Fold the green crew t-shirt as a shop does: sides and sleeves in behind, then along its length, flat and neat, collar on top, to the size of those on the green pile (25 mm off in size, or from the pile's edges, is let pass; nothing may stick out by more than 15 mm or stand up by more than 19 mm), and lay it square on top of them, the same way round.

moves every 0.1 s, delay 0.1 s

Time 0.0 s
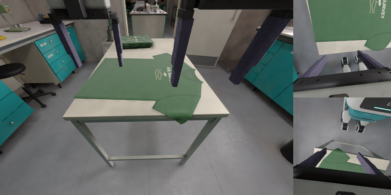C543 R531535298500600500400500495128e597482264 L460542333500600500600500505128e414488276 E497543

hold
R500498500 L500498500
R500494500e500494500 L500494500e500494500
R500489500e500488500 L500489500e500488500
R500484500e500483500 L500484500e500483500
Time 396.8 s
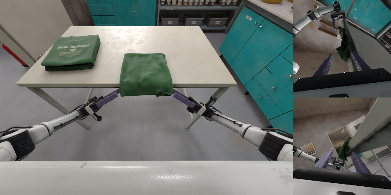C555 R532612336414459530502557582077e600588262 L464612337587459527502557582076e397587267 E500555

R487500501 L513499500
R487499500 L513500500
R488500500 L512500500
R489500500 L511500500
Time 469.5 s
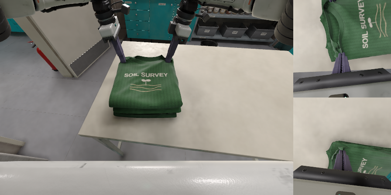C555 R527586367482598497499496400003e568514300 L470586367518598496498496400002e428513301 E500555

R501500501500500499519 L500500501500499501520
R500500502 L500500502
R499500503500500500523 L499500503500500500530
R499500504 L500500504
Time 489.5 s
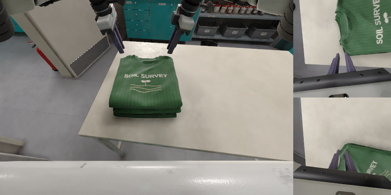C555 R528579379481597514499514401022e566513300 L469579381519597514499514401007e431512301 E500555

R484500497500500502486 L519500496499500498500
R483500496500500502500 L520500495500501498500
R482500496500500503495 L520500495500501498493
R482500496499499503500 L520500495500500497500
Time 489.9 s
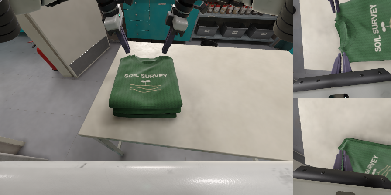C555 R521579378478597514498514401000e565512300 L478579379522597513499513401000e434512301 E500555

R483502495499499502500 L521502494499500497500
R483504495500500502500 L520503494499500498500
R484503495500500502500 L519504494500500498500
R486504496 L516504496
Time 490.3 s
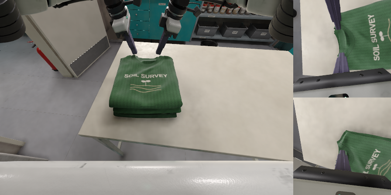C555 R513581376475596513499513401000e563513300 L487581376525596512499513401000e435512301 E500555

R488505497 L512505497
R492506498500500501500 L509507498
R495507499 L506507499
R497506500 L504505499
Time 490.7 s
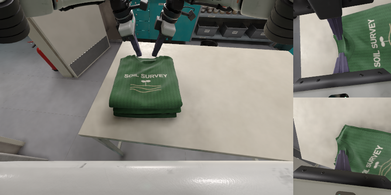C555 R509583375474596513499513401000e562514300 L491583375526596512499513401000e437513302 E500555

R498504499 L502504500
hold
hold
hold
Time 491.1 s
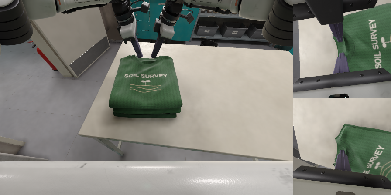C555 R509584375474596512499513401000e562514300 L492584375526596512499513401000e437513302 E500555

R500503501 L500502500499501499500
R500506501499500499500 L500505500
R500508501 L501508500
R500508500 L500508500
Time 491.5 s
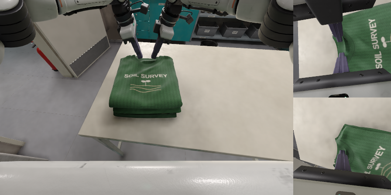C555 R509586375475596511499512401000e561516301 L492586375527596511498512401000e438515302 E500555

R501507500 L500507500
R501507500 L500506500
R500506500 L500506500
R500504500 L500505500
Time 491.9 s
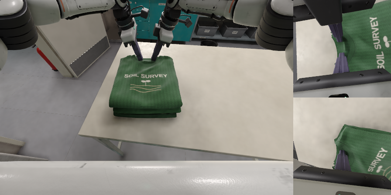C555 R509589375475596512499512401000e561517301 L492589375527596511498512401000e437516302 E500555

R500503500
hold
R500502500 L500501500
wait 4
L500501500
R500503500
hold
L500502500
hold
hold
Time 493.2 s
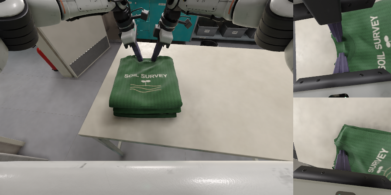C555 R509590375475596512499512401000e561517301 L492590375527596511498512401000e437517303 E500555

R499503501 L500502501
L499502502
R498502502 L498501503
R497502503 L497502503
R496502504 L496502503
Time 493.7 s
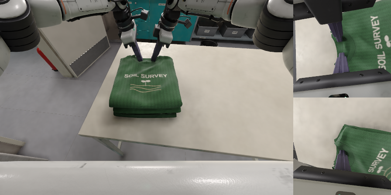C555 R508590376475596512499512401000e559518302 L491590376527596511498512401000e438517303 E500555

R496502504 L495502504
R496502504 L496502505
R496501503 L497502504
R496501504 L496502504
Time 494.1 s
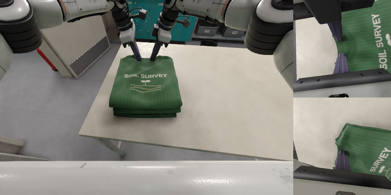C555 R507590377475596512499512401000e556520302 L490590377527596511498512401000e438518303 E500555

R496501504 L496502504
R497501503 L497503504
R498502502 L497503503
hold
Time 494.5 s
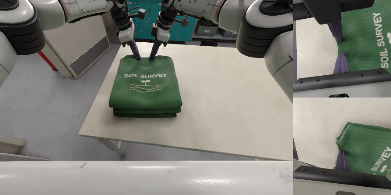C555 R506590378475596512499512401000e554521302 L489590378527596511498512401000e439519303 E500555

hold
hold
L498500502500499501500
L498498502
R499501501 L499495501
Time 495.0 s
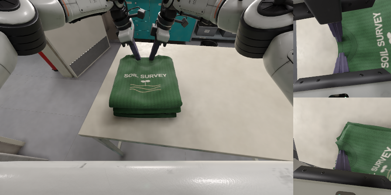C555 R506590378475596512499512401000e554521302 L489590378526596511499511401000e439519303 E500555

L499492500500500501500
L499491500
L499492499499500501500
L497493497498500501500
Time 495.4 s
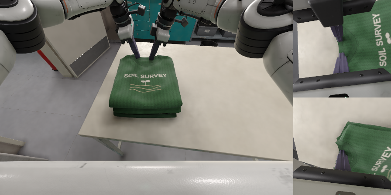C555 R506590378475596511499512401000e554521302 L488586378525596511499511401000e440518303 E500555

L494493496498500502500
L491493496498500502500
L489495495497500502500
L489497495497500502500
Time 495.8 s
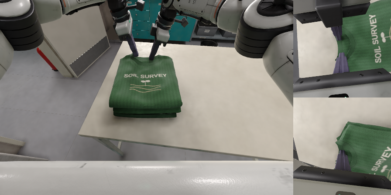C555 R506590378475596512499512401000e554521302 L485583376522597508499508400000e440516302 E500555

L489498495498500502500
L489501496498500502500
L489503497498499502500
L490505497497500502500
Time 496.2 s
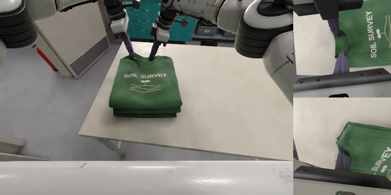C555 R506590378475596512499512401000e554521302 L480583374520598504499505400000e437515302 E500555

L490505497498500502500
L491506498
L491505499499500501500
L493505501
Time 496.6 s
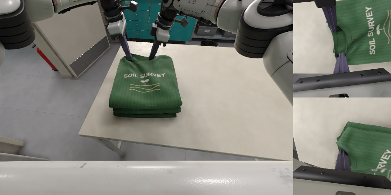C555 R506590378475596512499512401000e554521302 L476585373517598502499502400000e436516302 E500555

L495505501
L494505501
L494504502
L495504502
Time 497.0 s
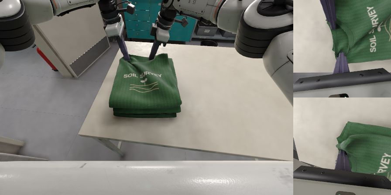C555 R506590378475596512499512401000e554521302 L473587374517599501499502400000e435517303 E500555

L496503502
L495503502
L495502502
L495502503
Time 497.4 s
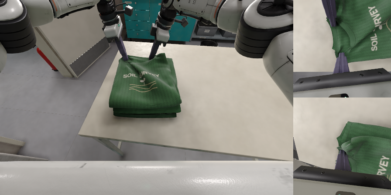C555 R506590378475596512499512401000e554521302 L472588374517599501499502400000e435518303 E500555

L495502503501500500500
L495502502
L494501502
L495501502501500501500
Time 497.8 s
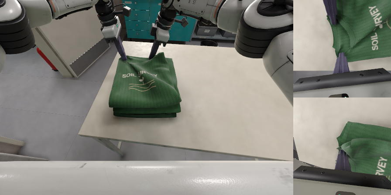C555 R506590378475596512499512401000e554521302 L470589375517598502499502400000e434518303 E500555

L495502502
L495501502
L495502502501499500500
L495501502
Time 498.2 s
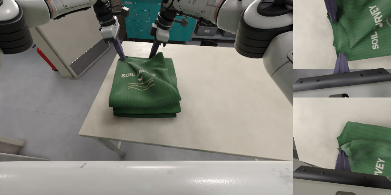C555 R506590378474596512499512401000e554521302 L468589376517599503499503400000e432518303 E500555

L495501502
L496501502
L497501501
L498501501
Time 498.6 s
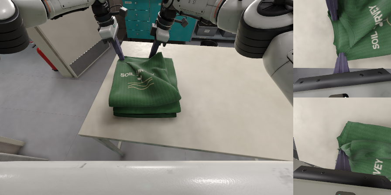C555 R505590378474596512499512401000e554521302 L466589376517598504499504400000e431518303 E500555

hold
hold
hold
L499500501500501500500
L501500501
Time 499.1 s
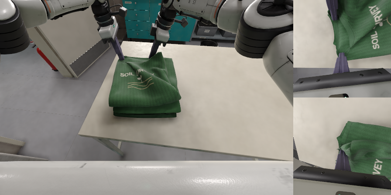C555 R505590378474596512499512401000e554521302 L466589377517598504499504400000e432518303 E500555

L503500500
L504499500
L506499500
L508499500501500500500
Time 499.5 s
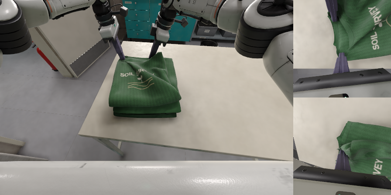C555 R506590378474596512499512401000e554521302 L468589377517598504498504400000e433518303 E500555

L510498500
L510498500
L511499501
L511499500500500499500
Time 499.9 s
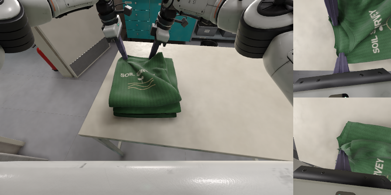C555 R506590378474596512499512401000e554521302 L472588377517598505498505400000e434518303 E500555

L511499500
L510499500501500499500
L510499500
L509499501
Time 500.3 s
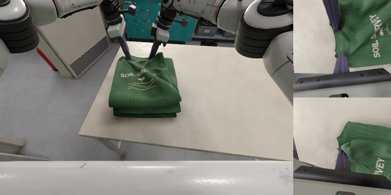C555 R506590378474596512499512401000e554521302 L476587376518598505498506400000e436518303 E500555

L509500501
L508500500
L506500500
L504500500
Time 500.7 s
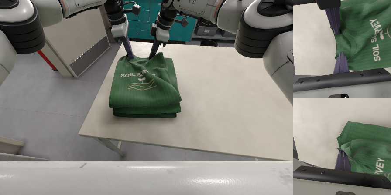C555 R506590378474596512499512401000e554521302 L480587376519598506498506400000e439518303 E500555

L502500500500500499500
hold
hold
hold
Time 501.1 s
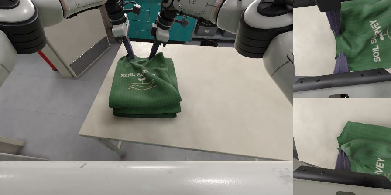C555 R506590378474596512499512401000e554521302 L481587376519598506499506400000e440518303 E500555

R500500500 L500498500
R499499500501500500500 L500496500501499500500
R498496500 L500494500
R498493500500499499500 L500491500
R497490500 L501489500
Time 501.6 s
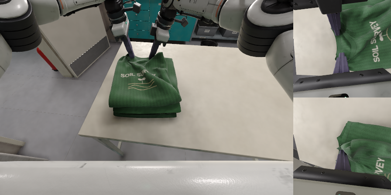C555 R505589378475596512499512401000e553520302 L481585376519598507499507400000e439516302 E500555

R498489499500500499500 L501489500
R499488499 L500489500
R500488498500500499500 L500489500
R500486499 L500489499
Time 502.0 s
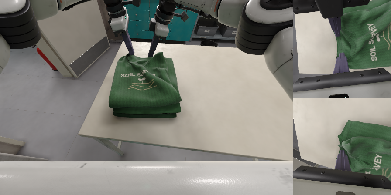C555 R505584378476596512499512401000e552518301 L481580376519598507499507400000e440515302 E500555

R501484499499500499500 L500489499
R501484498 L499490499
R501485498499500499500 L499490499
R502486497 L499488498
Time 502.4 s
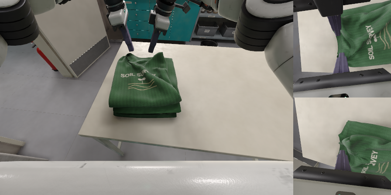C555 R505577377477597511500511401000e549516300 L481575376519598507499507400000e440513301 E500555

R503486497499501499500 L499488498
R505485497499501499500 L499488498
R504487497499500499500 L499490498
R504490498499500499500 L499492499
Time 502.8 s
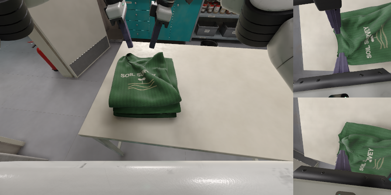C555 R506570376479597510499510401000e548513300 L480570375519598507499507400000e440510301 E500555

R503494498 L499494500
hold
R501499500
R500500500
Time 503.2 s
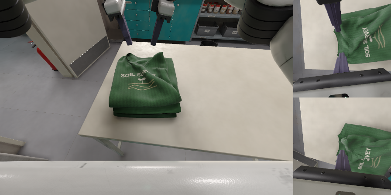C555 R507568375479597509499509400000e548512299 L480567375519598507499507400000e440510301 E500555

hold
R501500500500500500510 L500500499
R503500500499500500507
R504500499498500500516
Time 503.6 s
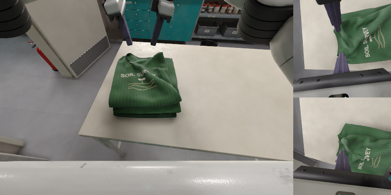C555 R508568375479597509499509400000e548513299 L480568375519598507499507400000e440510300 E500555

R506501498
R510501498499500499525
R513501498498500499500
R513502498498500499525
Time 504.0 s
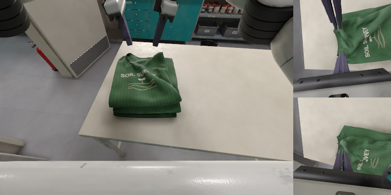C555 R511568374480598507499507400026e549513300 L480567375519598507499507400000e440510301 E500555

R512503498498500499500
R513502498498500499510
R513504498498500499500
R512507497498500499506
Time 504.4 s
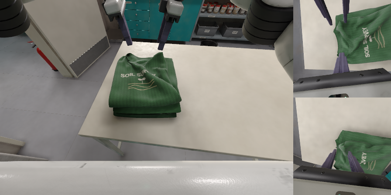C555 R517569374481598504499504400050e553513300 L480568375519598507499507400000e440510301 E500555

R511509497498500499500
R509509498498500499500
R505510499
R503512499499500500500
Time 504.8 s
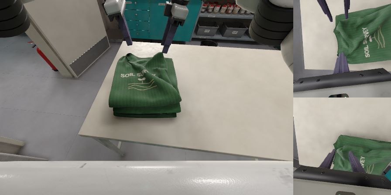C555 R521573373482598501499501400056e555514300 L480568375519598507499507400000e440510301 E500555

R502513499
R501513500
R500512500
R500511500
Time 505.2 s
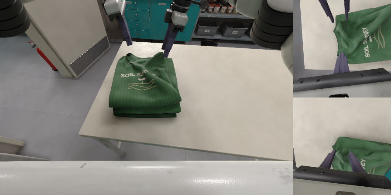C555 R522579372482598500499500400056e558516301 L480568375519598507499507400000e440510300 E500555

R500511500
R501511500
R500509500
R500507500
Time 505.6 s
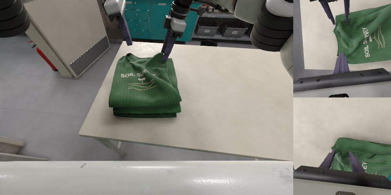C555 R522584372482598500499500400056e560517301 L480568375519598507499507400000e440510300 E500555

R500505500
R500503500
R500502500
hold
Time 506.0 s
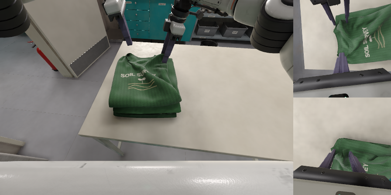C555 R522586372482598500499500400056e560518301 L480568375519598507499507400000e440510301 E500555

hold
hold
R500501500499500500492
R500501500499500500483
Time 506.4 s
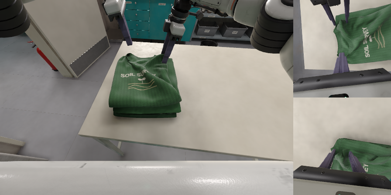C555 R522586372482598500499500400056e559519302 L480568375519598507499507400000e440510301 E500555

R499501499
R500501498500500499481
R501500498
R500500497500501500490
